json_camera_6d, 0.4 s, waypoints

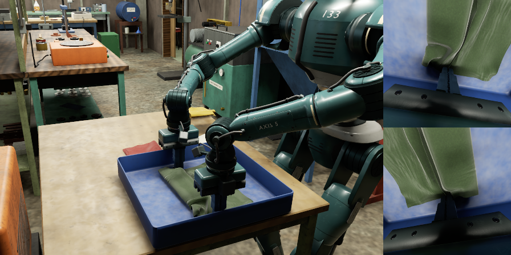R -39 117 1055, -1 93 38, -91 15 -38, 2. L 63 207 832, -2 93 37, 93 -13 36, 2. Base. Camera 518, 2 -93 -37
{"right": {"position": [-0.039, 0.117, 1.055], "rotation": [0.406, 0.351, -0.844, -0.914, 0.145, -0.379], "gripper": 0.002}, "left": {"position": [0.063, 0.207, 0.832], "rotation": [-0.379, -0.346, 0.859, 0.925, -0.125, 0.358], "gripper": 0.002}, "base": [0.000, 0.000, 0.000]}

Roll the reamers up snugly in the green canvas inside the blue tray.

{"right": {"position": [-0.045, 0.116, 1.055], "rotation": [0.398, 0.358, -0.845, -0.917, 0.137, -0.374], "gripper": 0.003}, "left": {"position": [0.059, 0.208, 0.828], "rotation": [-0.380, -0.342, 0.859, 0.925, -0.124, 0.359], "gripper": 0.003}, "base": [0.000, 0.000, 0.000]}
